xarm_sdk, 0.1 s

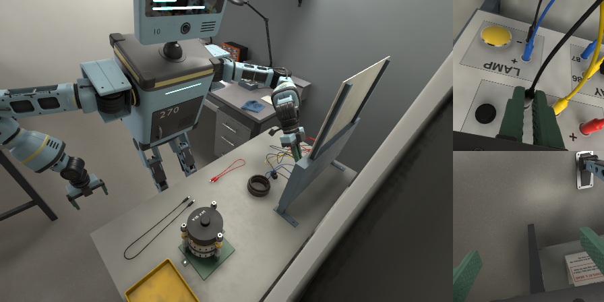R 30 -448 717, -1 2 -100, 0 100 2, 110. L 602 251 986, 58 0 -82, -2 100 -2, 11. Base. Camera 815 -448 1563, -50 56 -66, 69 72 9
right.set_servo_cartesian([29.5, -447.7, 716.9, 178.8, -0.3, -179.9])
right.set_gripper_position(850)
left.set_servo_cartesian([601.8, 250.6, 986.3, -178.7, 35.2, -178.1])
left.set_gripper_position(82)
base.move(0.0, 0.0, 0.0)

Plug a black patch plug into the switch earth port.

right.set_servo_cartesian([30.3, -447.6, 716.9, 178.8, -0.4, -179.9])
left.set_servo_cartesian([617.7, 252.0, 986.2, -178.8, 35.9, -177.9])
left.set_gripper_position(0)
